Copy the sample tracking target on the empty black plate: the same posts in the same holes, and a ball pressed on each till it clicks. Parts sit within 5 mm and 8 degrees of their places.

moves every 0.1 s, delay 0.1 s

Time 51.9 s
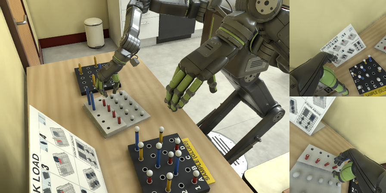C537 R462642446500600500407500462022t515528625i524565626m507565625r490541566l479539559e494574533 L526578361500600500593500537096t515512623i521394624m504394625r487393622l472396602e608576359

R512508466
R508509479
R504509491
R501507499
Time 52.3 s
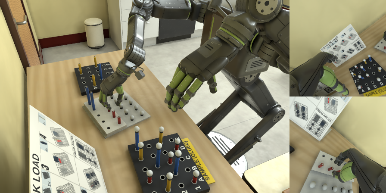C537 R466646433500600500407500462022t515528625i524565626m507565625r490541566l479539559e496579517 L526578361500600500593500537096t515512623i521394624m504394625r487393622l472396602e608576359

R500504501
hold
R501499501
hold
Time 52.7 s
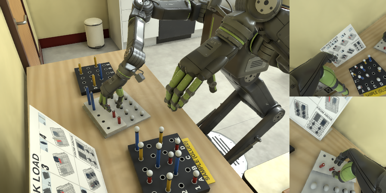C537 R466648433500600500407500462022t515528625i524565626m507565625r490541566l479539559e496579517 L526578361500600500593500537096t515512623i521394624m504394625r487393622l472396602e608576359

hold
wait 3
R500499502
hold
hold
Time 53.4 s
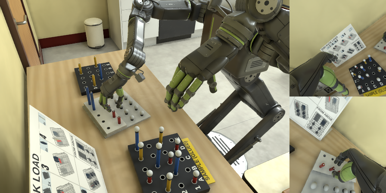C537 R466648433500600500407500462022t515528625i524565626m507565625r490541566l479539559e496579517 L526578361500600500593500537096t515512623i521394624m504394625r487393622l472396602e608576359

hold
R501503501t500506500i500494500m500494500
R501508501
R501512501t500506500i500493500m500494500
R501512501t500505500i500493500m500494500
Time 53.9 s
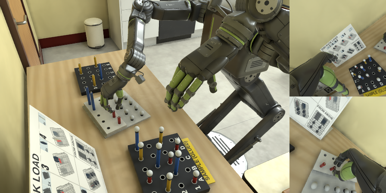C537 R466651433500600500407500462011t515534625i524560626m507560626r490541566l479539559e496581517 L526578361500600500593500537096t515512623i521394624m504394625r487393622l472396602e608576359

R501509501t500505500i500493500m500494500
R500505501t500505500i500493500m500494500
Rt500503499i499497499m499499499
R501501502t500506497i499498498m499499498r500500498l500500498
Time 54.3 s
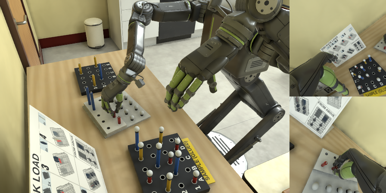C537 R466654433500600500407500462004t515535625i525555627m507555626r490541566l479539559e496583516 L526578361500600500593500537096t515512623i521394624m504394625r487393622l472396602e608576359

Rr500500497
R501498501t501505498l500500497
R501489501i499497499r499500497
R500478502
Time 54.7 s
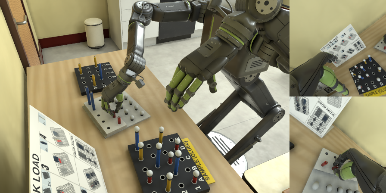C537 R466653433500600500407500462004t515537624i524556626m506556625r490541563l479539556e496582516 L526578361500600500593500537096t515512623i521394624m504394625r487393622l472396602e608576359

R496464506l500501499
R493457512
R485461523
R478472532
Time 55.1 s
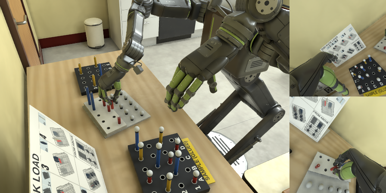C537 R463637438499600500407499462004t515537624i524556626m506556625r490541561l478540555e495574523 L526578361500600500593500537096t515512623i521394624m504394625r487393622l472396602e608576359

R473485540
R470495545
R469500547
R469502547
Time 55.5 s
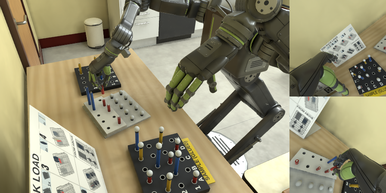C537 R450634456500600500407500462004t515537624i524556626m506556625r490541561l478540555e494573539 L526578362500600500593500537096t515512623i521394624m504394625r487393622l472396602e608576359

R469503547e501503532
R469504547
R469503547
R469504547
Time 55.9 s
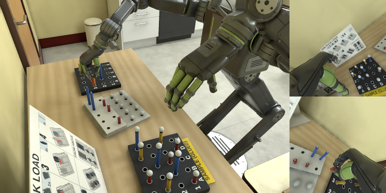C537 R437636475500600500407500462004t515537624i524556626m506556625r490541561l478540555e494575553 L526578361500600500593500537096t515512623i521394624m504394625r487393622l472396602e609576359

R469506546
R471510544
R476517537
R482523528
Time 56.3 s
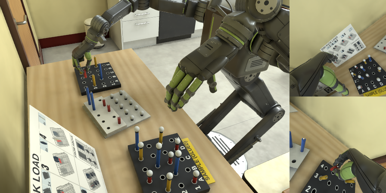C537 R425639492500600500407500462004t515537624i524556626m506556625r490541561l478540555e496578559 L526578362500600500593500537096t515512623i521394624m504394625r487393622l472396602e609576359

R490522516
R497517507
R501510502
R501505501500501501500
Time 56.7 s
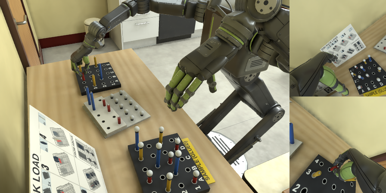C537 R421649497500600500408500462004t515537624i524556626m506556625r490541561l478540555e496584561 L526578361500600500593500537096t515512623i521394624m504394625r487393622l472396602e609576359

hold
hold
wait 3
R502498500
hold
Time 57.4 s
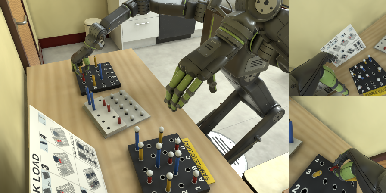C537 R421649497500600500407500463004t515537624i524556626m506556625r490541561l478540555e496584561 L526578361500600500593500537096t515512623i521394624m504394625r487393622l472396602e609576359

R501499500
hold
Rt500503499i499496498r500501499l501500499
hold
R501501500
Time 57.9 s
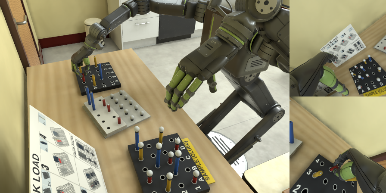C537 R421649497500600500407500463004t515537624i524555626m506556625r490541561l478540555e496584561 L526578361500600500593500537096t515512623i521394624m504394625r487393622l472396602e609576359

R501503500
R500504500
hold
R500501501
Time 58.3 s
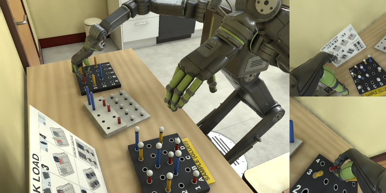C537 R421651497500600500407500463004t515536624i524555625m506556625r490541560l479540555e495585560 L526578362500600500593500537096t515512623i521394624m504394625r487393622l472396602e609576359

R500502501
R501503501
R502503501
R501499501
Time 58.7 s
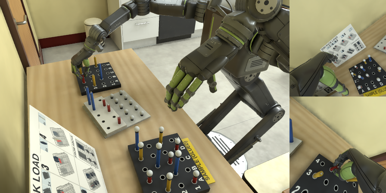C537 R421651497499600500407499463004t514536624i524555625m506556625r490541560l479540555e495585560 L526578362500600500593500537096t515512623i521394624m504394625r487393622l472396602e609576359

R500498501
hold
hold
hold
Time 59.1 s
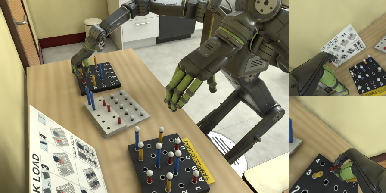C537 R421651497500600500407500463004t514536624i524554625m506556625r490541560l479540555e495585560 L526578361500600500593500537096t515512623i521394624m504394625r487393622l472396602e608576359

hold
R501496501
R502495501
R502495501
R501496501
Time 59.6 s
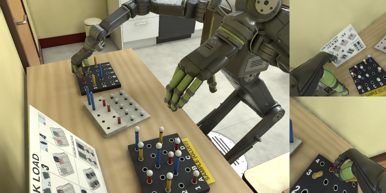C537 R421650497500600500407500463004t514536624i524554625m506556625r490541560l479540555e495585561 L526578362500600500593500537096t515512623i521394624m504394625r487393622l472396602e609576359

hold
hold
hold
R501500500
R501501501
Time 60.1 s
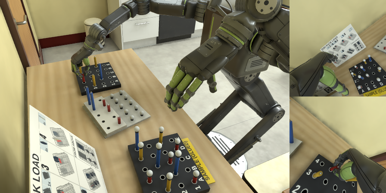C537 R421650497500600500407500463004t514536624i524554625m506556625r490541560l479540555e495585561 L526578361500600500593500537096t515512623i521394624m504394625r487393622l472396602e609576359

R501502502
R500502502
R500502502
R500502501
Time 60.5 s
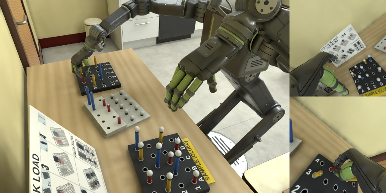C537 R421651497500600500407500463004t514536624i524554625m506556625r490541560l479540555e495585561 L526578362500600500593500537096t515512623i521394624m504394625r487393622l472396602e609576359

R500502501
R501503500
R502503500
R502504500t501505499i499498500
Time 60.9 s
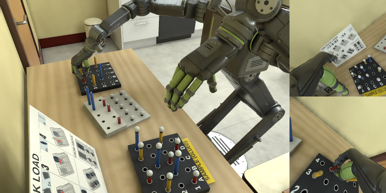C537 R421653497500600500407500463004t514536624i524554625m506556625r490541560l479540555e495586560 L526578361500600500593500537096t515512623i521394624m504394625r487393622l472396602e609576359

R502504500
R502503500
R502501500
R501500500
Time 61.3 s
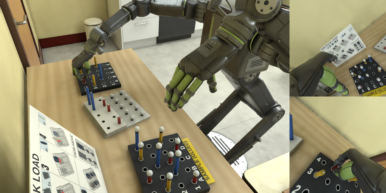C537 R421655497500600500407500463004t515536624i524555626m506556625r490541560l479540555e495587560 L526578361500600500593500537096t515512623i521394624m504394625r487393622l472396602e609576359

hold
hold
R501498501t501503499m500499500
R501497501t500501500i500499500
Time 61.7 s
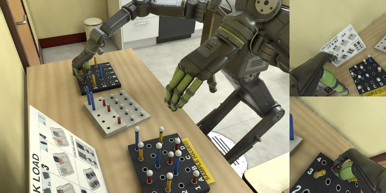C537 R421655497500600500407500463004t515536624i524555626m506556625r490541560l479540555e495587560 L526578362500600500593500537096t515512623i521394624m504394625r487393622l472396602e609576359

Rt500499500i500501500m500501500
R501496501t500497500i500503500m500503500
R501489501t500495500i500506500m500506500
R501480500t500492500i500511500m500509500r500500502l500500502
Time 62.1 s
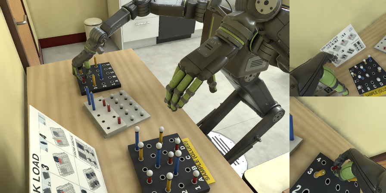C537 R421654497500600500407500463008t515534624i524557626m506558625r490541560l479540555e495586560 L526578361500600500593500537096t515512623i521394624m504394625r487393622l472396602e609576359

R503471496t500495500i500508500m500507500r500498503
R507465491i500504500r500499504
R515467480r500499503l500500502
R523474469
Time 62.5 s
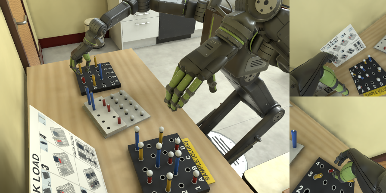C537 R423641494499600500407499463022t515529624i524566626m506566625r490540564l478540557e496582561 L526578362500600500593500537096t515512623i521394624m504394625r487393622l472396602e609576359

R528482462r500500502l500500502
R529487459
R530491458500499499500e496490475
R531491458l501499501e497489473
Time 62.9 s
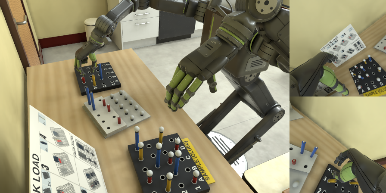C537 R436634475500600500407500462022t515528624i524565626m506566625r490540566l478540559e494575553 L526578361500600500593500537096t515512623i521394624m504394625r487393622l472396602e609576359

R531491459
R531491458
R530491458
R530492459
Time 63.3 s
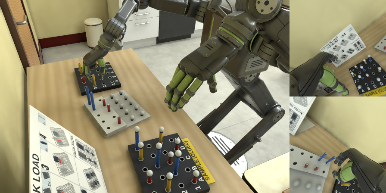C537 R449630457500600500407500462022t515528624i524565626m506566625r490540566l479539560e494572540 L526578361500600500593500537096t515512623i521394624m504394625r487393622l472396602e608576359

R528496463
R524499469
R516503480
R508506490
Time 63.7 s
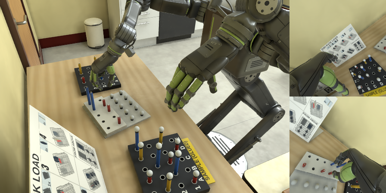C537 R459630444500600500407500462022t515528624i524565626m506566625r490540566l479539560e494571530 L526578361500600500593500537096t515512623i521394624m504394625r487393622l472396602e608576359

R503506497
R501504501
hold
hold
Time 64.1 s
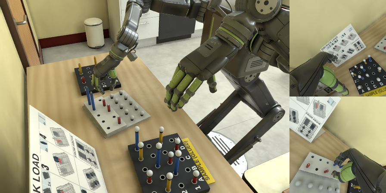C537 R460633442500600500407500462022t515528624i524565626m506566625r490540566l479539560e495572527 L526578361500600500593500537096t515512623i521394624m504394625r487393622l472396602e608576359

hold
hold
hold
R500499502
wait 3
R501508502
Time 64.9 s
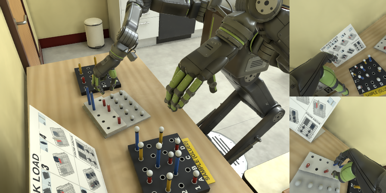C537 R460633442500600500407500462022t515528624i524565626m506566625r490540566l479539560e495572527 L526578361500600500593500537096t515512623i521394624m504394625r487393622l472396602e608576359

R501519502
R501531502
R501538501
R501535501
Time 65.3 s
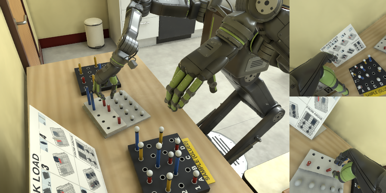C537 R460645442500600500407500462022t515528624i524565626m506566625r490540566l479539560e494578526 L526578361500600500593500537096t515512623i521394624m504394625r487393622l472396602e608576359

R501526501
R501515501
R501508501
R501503501
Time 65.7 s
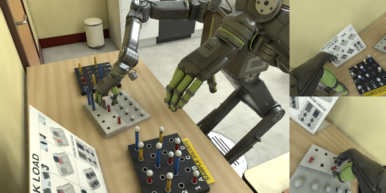C537 R460653442500600500408500462022t515528624i524565626m506566625r490540566l479539560e494583525 L526578361500600500593500537096t515512623i521394624m504394625r487393622l472396602e608576359

hold
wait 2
R501500502t500505500i500494500m501496500
R501501502
Ri500493499m500495500
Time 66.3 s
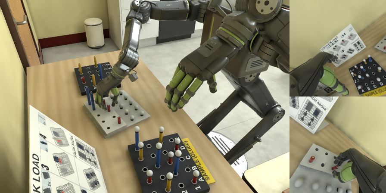C537 R460654442500600500407500462021t515529624i524564626m506565625r490540566l479539560e494583525 L526578361500600500593500537096t515512623i521394624m504394625r487393622l472396602e608576359

R500500501t500504500i500493499m500495500
Rt500504500i500494500m500495500
Rt500504500m500495500
Rt500504500i500495500m500495500
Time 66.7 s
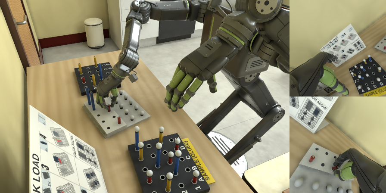C537 R460654442500600500407500462007t515535624i524556625m506559625r490540566l479539560e494584525 L526578361500600500593500537096t515512623i521394624m504394625r487393622l472396602e608576359

R501497501t500503499i499499499m500499499
R501490501t501504499i499499499m500499499r500500498l500500498
R500480502t501505498r500500497
R498470508t501504499l500500497
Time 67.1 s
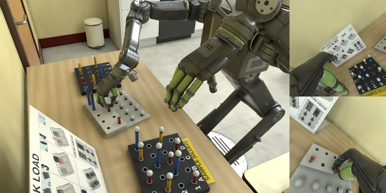C537 R460653442500600500407500462005t515536625i523554625m507558625r490540566l479539559e494583525 L526578361500600500593500537096t515512623i521394624m504394625r487393622l472396602e608576359

R496464516t500503499r500500497
R492465529
R489469540r500501498l500501498
R487475546e502486541
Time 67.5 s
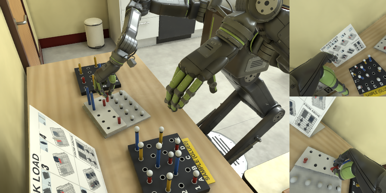C537 R457638451500600500407500462005t515536624i523555625m507558625r490540562l479539556e493574538 L526578361500600500593500537096t515512623i521394624m504394625r487393622l472396602e608576359

R487479548e504489541
R486482549e507491542
R486483549
R486482549
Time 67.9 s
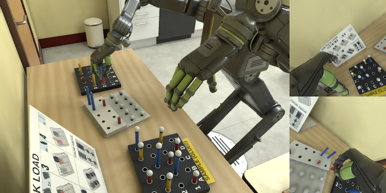C537 R451630471500600500407500462005t515536624i523555625m507558625r490541561l478540555e496570557 L526578361500600500593500537096t515512623i521394624m504394625r487393622l472396602e608576359

R486481549
R487482549
R487484549
R487488547
